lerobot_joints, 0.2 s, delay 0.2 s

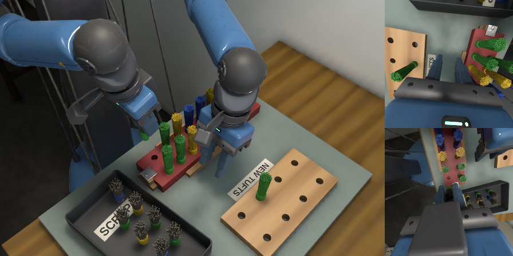R joints -14 -16 129 15 -109 -73, 314 -104 978, -1 24 -97, 100 3 0, 22. L joints -29 7 91 12 -90 122, 430 -32 896, 1 -24 -97, -100 -4 0, 33. Torso joints 800. Base. Camera 717 -353 1549, -46 42 -78, 68 74 0
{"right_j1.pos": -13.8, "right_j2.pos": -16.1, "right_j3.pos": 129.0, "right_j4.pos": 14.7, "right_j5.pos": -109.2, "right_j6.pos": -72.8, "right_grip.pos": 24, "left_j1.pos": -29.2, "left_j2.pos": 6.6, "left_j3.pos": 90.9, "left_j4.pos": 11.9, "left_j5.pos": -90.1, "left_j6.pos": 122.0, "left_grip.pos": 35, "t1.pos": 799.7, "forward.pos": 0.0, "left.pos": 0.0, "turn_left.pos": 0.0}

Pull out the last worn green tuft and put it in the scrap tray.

{"right_j1.pos": 0.5, "right_j2.pos": -15.3, "right_j3.pos": 127.7, "right_j4.pos": 15.2, "right_j5.pos": -112.4, "right_j6.pos": -86.5, "right_grip.pos": 0, "left_j1.pos": -25.3, "left_j2.pos": 11.4, "left_j3.pos": 95.0, "left_j4.pos": 12.6, "left_j5.pos": -99.8, "left_j6.pos": 120.2, "left_grip.pos": 35, "t1.pos": 799.7, "forward.pos": -0.1, "left.pos": 0.2, "turn_left.pos": 0.0}
